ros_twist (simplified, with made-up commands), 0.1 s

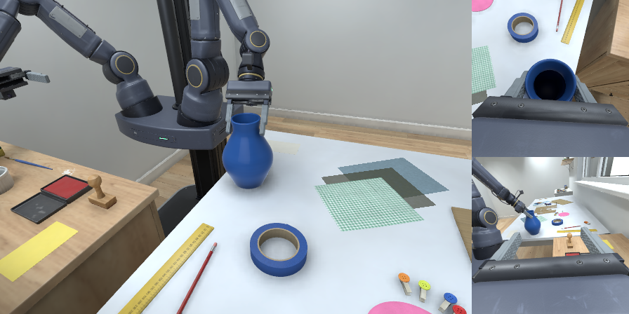R 454 -99 244, -7 100 -7, 100 6 -3, 110. L 256 424 113, 62 14 -77, 21 -98 0, 75. Camera 798 695 394, -75 -42 -51, -45 89 -7

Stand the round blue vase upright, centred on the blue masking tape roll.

right_twist: {linear: {x: -0.001, y: 0.005, z: 0.001}, angular: {x: 0.00, y: 0.00, z: 0.00}}
right_gripper: {position: 0.110}
left_twist: {linear: {x: 0.039, y: 0.040, z: 0.098}, angular: {x: -0.02, y: -0.03, z: 0.07}}
left_gripper: {position: 0.065}
